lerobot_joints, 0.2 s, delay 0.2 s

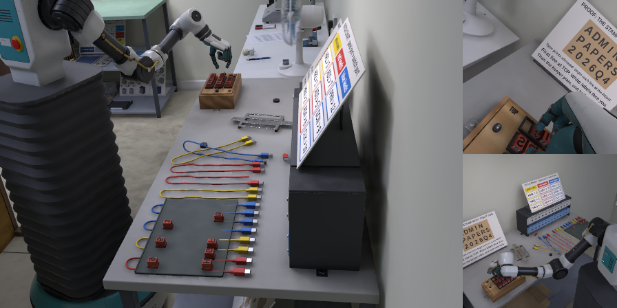R joints 37 3 75 -28 -91 55, 580 -340 961, 2 2 -100, 47 -88 -1, 14, tips 15 27 124, 16 67 126, 7 44 67, -10 41 60, -22 40 54. Torso joints 403. Base. Camera -999 -1343 1570, 74 47 -48, 50 -86 -7
{"j1.pos": 36.7, "j2.pos": 2.9, "j3.pos": 75.5, "j4.pos": -28.5, "j5.pos": -90.6, "j6.pos": 55.3, "grip.pos": 14, "thumb_x.pos": 15.3, "thumb_y.pos": 26.9, "thumb_z.pos": 124.2, "index_x.pos": 15.6, "index_y.pos": 66.9, "index_z.pos": 125.5, "middle_x.pos": 6.9, "middle_y.pos": 44.2, "middle_z.pos": 67.4, "ring_x.pos": -9.9, "ring_y.pos": 40.8, "ring_z.pos": 59.8, "little_x.pos": -21.8, "little_y.pos": 40.4, "little_z.pos": 54.1, "t1.pos": 402.6, "forward.pos": 0.0, "left.pos": 0.0, "turn_left.pos": 0.0}

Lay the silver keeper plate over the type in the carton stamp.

{"j1.pos": 21.7, "j2.pos": 21.9, "j3.pos": 99.2, "j4.pos": 9.4, "j5.pos": -84.8, "j6.pos": 29.7, "grip.pos": 15, "thumb_x.pos": 15.4, "thumb_y.pos": 26.5, "thumb_z.pos": 124.2, "index_x.pos": 15.5, "index_y.pos": 66.9, "index_z.pos": 125.5, "middle_x.pos": 6.4, "middle_y.pos": 44.5, "middle_z.pos": 71.1, "ring_x.pos": -9.9, "ring_y.pos": 40.9, "ring_z.pos": 62.8, "little_x.pos": -20.6, "little_y.pos": 38.1, "little_z.pos": 57.8, "t1.pos": 402.5, "forward.pos": 0.0, "left.pos": 0.0, "turn_left.pos": 0.0}
